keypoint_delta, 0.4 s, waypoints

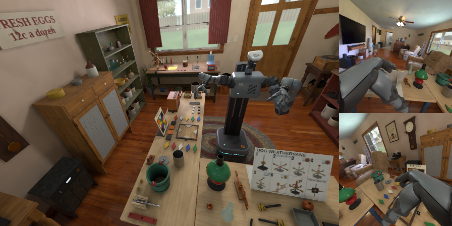R 241 709 1193, 9 61 -79, -99 -3 -14, 96, tips 17 -13 122, 29 106 123, 6 107 125, -18 107 121. L 725 654 910, -75 63 -20, -8 22 97, 96, tips 17 13 122, 29 -106 123, 6 -107 125, -18 -107 121. Base. Camera 1074, -6 59 80, 99 11 0

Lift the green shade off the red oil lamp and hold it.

R500500502500499500500499500 L500499502500500500500500500m500500500 B579500503
